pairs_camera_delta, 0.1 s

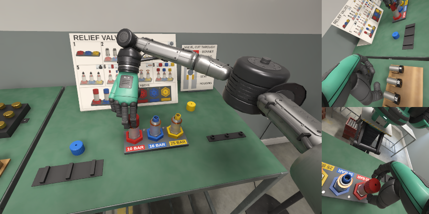R -87 34 478, -5 78 63, -5 63 -78, 41, tips 15 19 124, 24 75 125, 6 75 126, -10 40 66, -21 39 60. L -518 70 314, -5 78 63, -61 47 -63, 13, tips 17 -27 107, 17 -67 108, 6 -43 74, -10 -41 66, -22 -40 59. Base. Head -22 31. Camera 433, 6 -78 -63

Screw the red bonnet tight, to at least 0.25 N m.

R: position x=+0 y=+1 z=+1 grip=-7 thumb thumb_x=+0 thumb_y=+4 thumb_z=+0 index index_x=-1 index_y=-5 index_z=+0 middle middle_x=+0 middle_y=-6 middle_z=+0 ring ring_x=+0 ring_y=+0 ring_z=+0 little little_x=+0 little_y=+0 little_z=+0 | L: position x=+0 y=+0 z=+0 index index_x=+0 index_y=+0 index_z=+0 middle middle_x=+0 middle_y=+0 middle_z=-1 ring ring_x=+0 ring_y=+0 ring_z=+0 little little_x=+0 little_y=+0 little_z=+0 | base forward=+0 left=+0 turn_left=+0.0 | head pan=+0.1 tilt=+0.0
